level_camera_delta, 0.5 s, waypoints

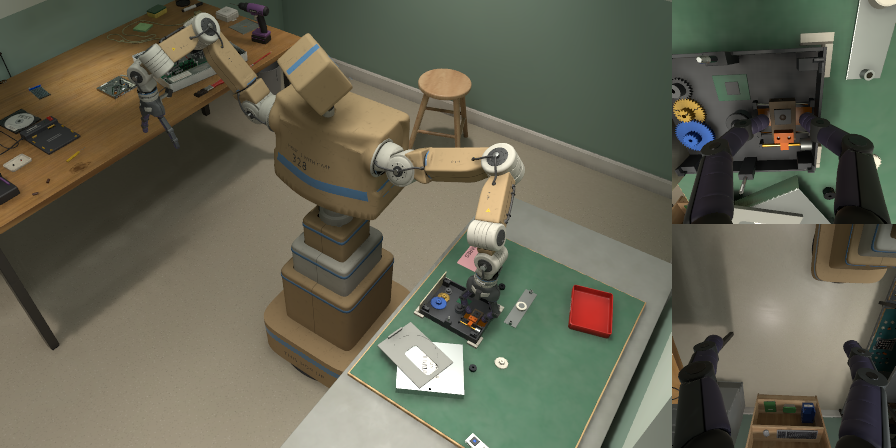R -586 1119 1540, 0 100 0, 81 0 -59, 126, tips 0 -74 146, 0 74 147. L 368 1346 993, 0 100 0, 80 0 -60, 31, tips 0 25 146, 0 -24 147. Base. Camera 1386, -1 70 71, 100 2 0

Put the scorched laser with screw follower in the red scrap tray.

R500500500500500500500 L499505500500500500490t500495500i500505500 B500500500
